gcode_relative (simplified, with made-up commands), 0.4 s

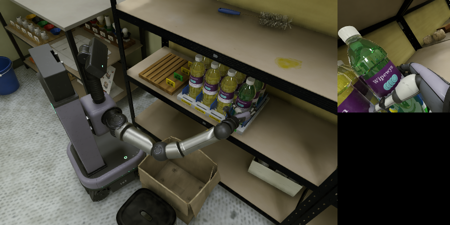R 577 -502 713, 69 72 -5, 72 -69 0, 81, tips 13 -11 103, 18 89 104, 3 90 105, -11 90 102. Base. Camera -167 -947 1521, 39 55 -74, 82 -58 0

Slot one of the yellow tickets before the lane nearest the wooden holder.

G91 G1 X-8.9 Y-8.8 Z0.7 A0.0 B0.0 C0.0 S80.1
